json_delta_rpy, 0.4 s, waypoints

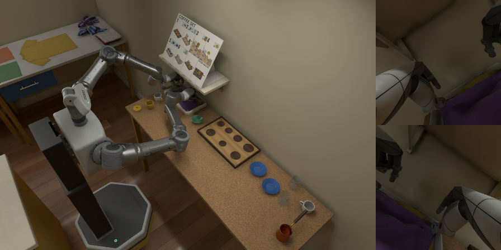R 819 58 91, 52 7 -85, 85 0 52, 13, tips 15 30 134, 16 72 135, 7 47 80, -11 43 71. L 836 233 92, 52 -9 -85, -85 3 -53, 13, tips 15 -30 134, 16 -72 136, 7 -47 80, -11 -44 72. Base. Camera -72 -1060 1360, 41 54 -74, 79 -61 -1

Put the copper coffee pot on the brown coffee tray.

{"right": {"position": {"x": -11.7, "y": -3.9, "z": -19.9}, "rotation": {"roll": 0.1, "pitch": 0.1, "yaw": 0.0}, "thumb": {"thumb_x": 0.3, "thumb_y": 0.0, "thumb_z": 0.0}, "index": {"index_x": 0.3, "index_y": -0.5, "index_z": 0.0}, "middle": {"middle_x": -0.1, "middle_y": 0.1, "middle_z": 0.2}, "ring": {"ring_x": 0.0, "ring_y": 0.0, "ring_z": 0.1}}, "left": {"position": {"x": -9.2, "y": 8.3, "z": -17.3}, "rotation": {"roll": -0.1, "pitch": 0.6, "yaw": -0.2}, "thumb": {"thumb_x": -0.2, "thumb_y": 0.3, "thumb_z": 0.0}, "index": {"index_x": 0.1, "index_y": 0.5, "index_z": -0.8}, "middle": {"middle_x": -0.1, "middle_y": -0.1, "middle_z": 0.2}, "ring": {"ring_x": 0.0, "ring_y": 0.6, "ring_z": -0.1}}, "base": {"forward": 0.0, "left": 0.2, "turn_left": 0.0}}
